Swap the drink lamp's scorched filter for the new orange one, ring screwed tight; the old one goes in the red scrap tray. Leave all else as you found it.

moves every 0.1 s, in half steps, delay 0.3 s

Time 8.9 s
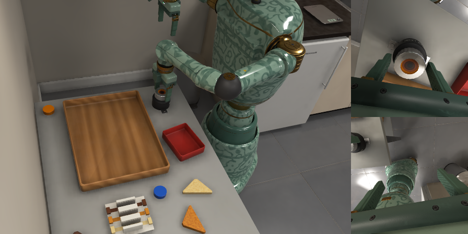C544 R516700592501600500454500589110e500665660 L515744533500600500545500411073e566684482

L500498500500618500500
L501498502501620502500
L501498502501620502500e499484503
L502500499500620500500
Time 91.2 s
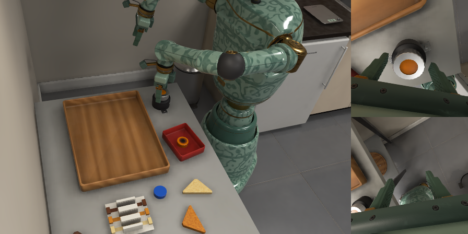C544 R482717590474596497490500599066e499670664 L515745533500600500526500597084e565666487

L511420482500460500500
L519424468500458500500
L523438464500462500500
L519456468500470500500
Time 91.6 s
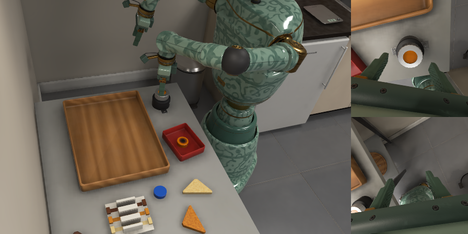C544 R482717590474596497490500599066e499670664 L515734532500600500508500600084e568660486

L511476480499482498500
L504490491
hold
L503500501500500500500
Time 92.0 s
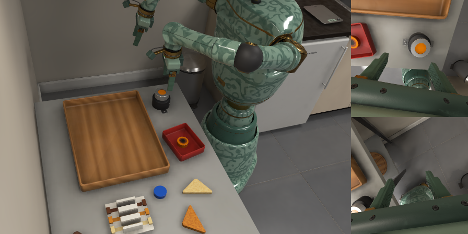C544 R482717590474596497490500599066e499670664 L519720524499600500479500598084e575653480

L503500501
hold
hold
hold
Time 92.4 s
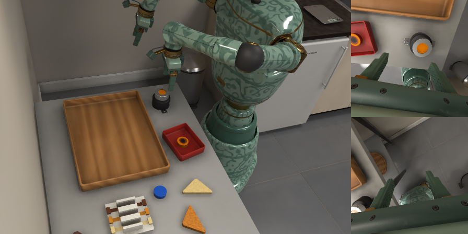C544 R482717590474596497490500599066e499670664 L520720524500600500477500597084e576652480

hold
hold
hold
hold
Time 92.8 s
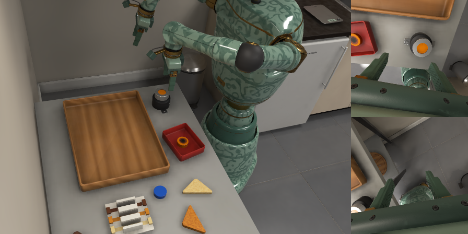C544 R482717590474596497490500599066e499670664 L520720524500600500477500597084e576652480

hold
hold
hold
hold
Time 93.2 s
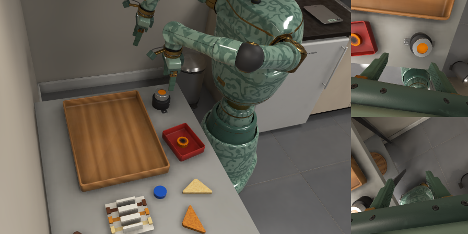C544 R482717590474596497490500599066e499670664 L520720524500600500477500597084e576652480

done
